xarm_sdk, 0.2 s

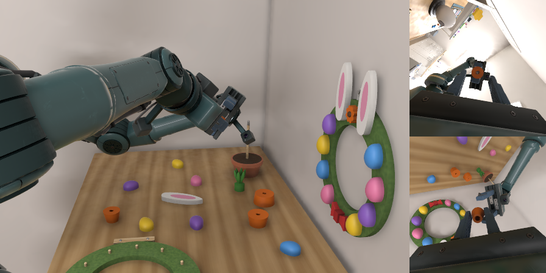R 500 -99 1105, 60 59 -54, -44 81 39, 28. L 520 -64 1096, -39 -91 16, 57 -9 82, 51. Base. Camera 290 -760 1317, 26 91 -33, 96 -28 0
right.set_servo_cartesian([499.5, -99.1, 1105.5, 143.9, 48.3, -179.9])
right.set_gripper_position(220)
left.set_servo_cartesian([520.4, -63.6, 1096.2, 78.6, 33.3, -29.3])
left.set_gripper_position(394)
base.move(0.0, 0.0, 0.0)

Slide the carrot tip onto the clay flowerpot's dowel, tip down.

right.set_servo_cartesian([499.5, -99.1, 1105.5, 143.8, 48.3, -179.9])
right.set_gripper_position(203)
left.set_servo_cartesian([513.4, -79.8, 1099.6, 78.6, 33.3, -29.2])
base.move(-0.1, 0.1, 0.0)
